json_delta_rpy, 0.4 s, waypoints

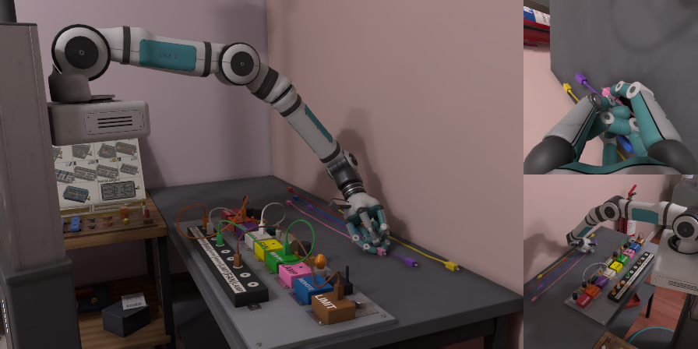R 651 -325 16, -15 -68 -72, 70 44 -56, 15, tips 0 11 131, 13 -6 146, -14 -19 85, -9 8 145, 14 8 111. Base. Camera -225 -1129 445, 54 82 -19, 83 -56 -4

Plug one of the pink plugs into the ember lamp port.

{"arm": {"position": {"x": -0.2, "y": 0.4, "z": 0.5}, "rotation": {"roll": 0.0, "pitch": 0.1, "yaw": 0.0}, "grip": 0.10, "thumb": {"thumb_x": 0.0, "thumb_y": 7.0, "thumb_z": -8.0}, "index": {"index_x": -19.0, "index_y": 9.2, "index_z": -13.6}, "middle": {"middle_x": 0.9, "middle_y": 1.9, "middle_z": 7.6}, "ring": {"ring_x": 14.3, "ring_y": -14.5, "ring_z": -13.4}, "little": {"little_x": 5.1, "little_y": -1.4, "little_z": -8.6}}, "base": {"forward": -0.1, "left": 0.0, "turn_left": 0.0}}
